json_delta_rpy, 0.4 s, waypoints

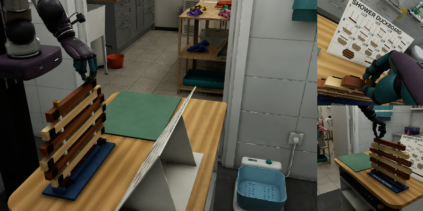R 495 -253 298, -1 1 -100, 96 -27 -1, 8, tips 15 35 124, 24 58 125, 5 58 125, -10 42 56, -22 41 51. Base. Camera 1011 -1160 689, -26 86 -44, 96 28 0

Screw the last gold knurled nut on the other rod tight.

{"arm": {"position": {"x": 0.9, "y": 0.9, "z": 0.2}, "rotation": {"roll": -0.4, "pitch": -0.1, "yaw": -28.1}, "grip": 0.00, "thumb": {"thumb_x": 3.2, "thumb_y": 13.0, "thumb_z": -4.2}, "index": {"index_x": -1.8, "index_y": -7.5, "index_z": -2.4}, "middle": {"middle_x": 0.4, "middle_y": -4.3, "middle_z": -1.9}, "ring": {"ring_x": -0.2, "ring_y": 0.2, "ring_z": -0.3}, "little": {"little_x": 0.6, "little_y": -0.6, "little_z": 0.5}}, "base": {"forward": 0.0, "left": 0.4, "turn_left": 0.0}}
